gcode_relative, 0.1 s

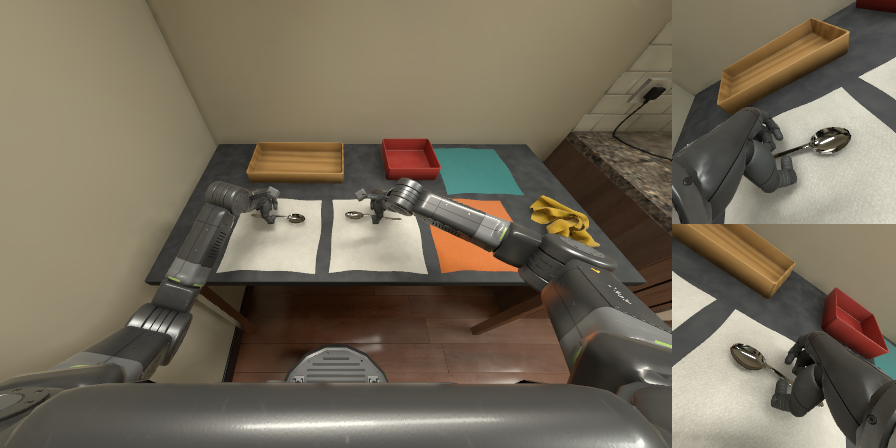R 542 -121 17, 0 14 -99, 100 0 0, 14, tips 17 26 106, 17 68 108, 7 44 74, -10 40 66, -22 39 59. L 542 201 18, 0 -22 -98, -100 -2 1, 15, tips 17 -26 106, 17 -68 108, 6 -44 74, -10 -40 66, -22 -39 60. Base. Head 0 53. Camera 68 0 592, 60 0 -80, 0 -100 0

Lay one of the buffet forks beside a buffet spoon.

T1 G91 G1 X-0.4 Y0.1 Z3.0
T2 G91 G1 X-0.6 Y-0.1 Z2.8
